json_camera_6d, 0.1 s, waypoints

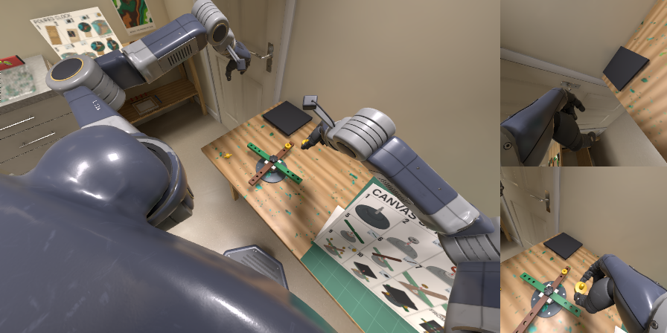R 178 -76 518, -31 32 90, 57 -70 44, 11, tips 15 27 124, 15 62 126, 7 45 63, -10 43 56, -22 42 51. L -53 -347 627, -27 21 94, -76 55 -34, 30, tips 15 -16 124, 15 -77 125, 6 -44 74, -10 -40 66, -21 -39 60. Base. Head 34 57. Camera 677, 0 -54 -84
{"right": {"position": [0.178, -0.076, 0.518], "rotation": [-0.764, -0.644, -0.035, 0.566, -0.695, 0.444], "gripper": 0.011, "thumb": [0.015, 0.027, 0.124], "index": [0.015, 0.062, 0.126], "middle": [0.007, 0.045, 0.063], "ring": [-0.010, 0.043, 0.056], "little": [-0.022, 0.042, 0.051]}, "left": {"position": [-0.053, -0.347, 0.627], "rotation": [0.592, 0.806, -0.013, -0.761, 0.554, -0.338], "gripper": 0.030, "thumb": [0.015, -0.016, 0.124], "index": [0.015, -0.077, 0.125], "middle": [0.006, -0.044, 0.074], "ring": [-0.010, -0.040, 0.066], "little": [-0.021, -0.039, 0.060]}, "base": [0.000, 0.000, 0.000], "head": [0.596, 1.000]}

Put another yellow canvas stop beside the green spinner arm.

{"right": {"position": [0.179, -0.041, 0.571], "rotation": [-0.759, -0.651, -0.033, 0.573, -0.690, 0.442], "gripper": 0.000, "thumb": [0.017, 0.047, 0.118], "index": [0.019, 0.042, 0.118], "middle": [0.007, 0.045, 0.062], "ring": [-0.010, 0.044, 0.055], "little": [-0.022, 0.042, 0.051]}, "left": {"position": [-0.053, -0.347, 0.627], "rotation": [0.586, 0.810, -0.017, -0.767, 0.548, -0.335], "gripper": 0.030, "thumb": [0.016, -0.016, 0.124], "index": [0.015, -0.077, 0.125], "middle": [0.006, -0.044, 0.073], "ring": [-0.010, -0.039, 0.065], "little": [-0.021, -0.039, 0.060]}, "base": [0.000, 0.000, 0.000], "head": [0.592, 0.996]}
